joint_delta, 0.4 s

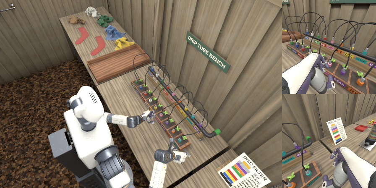R joints 7 48 -18 133 14 -81 109, 506 -267 1016, 48 43 -77, 59 -80 -8, 38, tips 15 11 113, 15 83 114, 7 43 74, -10 40 66, -21 39 60. L joints 9 13 -48 121 -33 -82 109, 502 38 965, 58 -43 -69, -65 -75 -9, 12, tips 17 -28 107, 17 -65 108, 6 -44 75, -10 -40 66, -21 -39 60. Torso joints 784. Base. Camera 74 -513 2204, 29 53 -80, 87 -50 -1

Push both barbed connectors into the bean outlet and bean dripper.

R304605595521434710505500t500500500i500500500m500500499l501500499 L493610539595586510446501t500500500i500500500m500500500r500500500l499499499 B500500500
